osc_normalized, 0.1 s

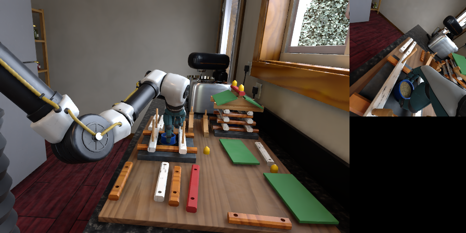R 548 -349 61, 0 -1 -100, 92 39 0, 44, tips 15 17 124, 24 76 125, 7 75 125, -10 43 55, -22 42 51. Base. Camera -171 -662 366, 89 36 -28, 40 -92 6

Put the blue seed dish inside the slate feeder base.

[0.000, 0.000, 0.000, 0.000, 0.000, 0.000, 0.37, -0.006, -0.060, 0.009, 0.006, 0.035, 0.006, 0.000, 0.031, 0.006, 0.000, 0.000, 0.000, 0.000, 0.000, 0.000, 0.000, 0.000, 0.000]
